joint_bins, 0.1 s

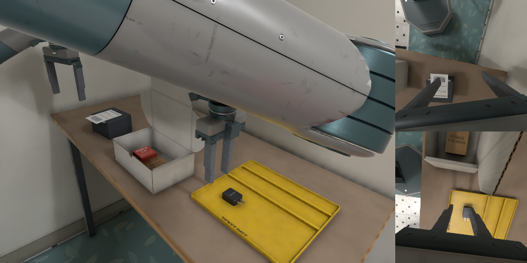R joints 55 51 -75 98 -113 80 -24, 568 -334 91, 0 0 -100, 94 -34 0, 50. L joints 41 26 -24 87 38 -115 22, 650 313 164, 0 0 -100, 0 100 0, 128. Torso joints 844. Base. Camera 33 -536 502, 80 40 -46, 46 -89 4

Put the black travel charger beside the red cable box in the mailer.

128 129 128 123 129 126 121 99 128 128 128 128 128 128 128 255 128 128 128 128
